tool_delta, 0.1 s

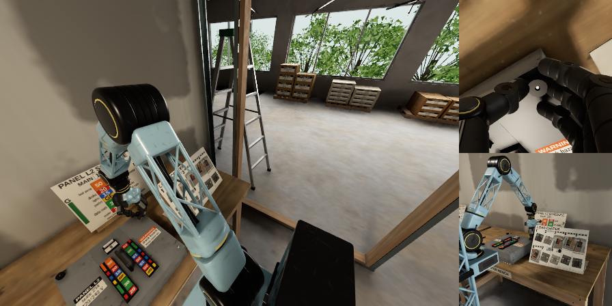R -496 722 494, 1 100 -1, 91 0 41, 19, tips 0 -20 175, 30 12 176, 0 23 179, -30 13 176. Base. Camera 836, 0 56 83, 100 0 0

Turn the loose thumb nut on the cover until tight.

R502501499500501553485t500509497i500500500m500490497r500500500 B500500500
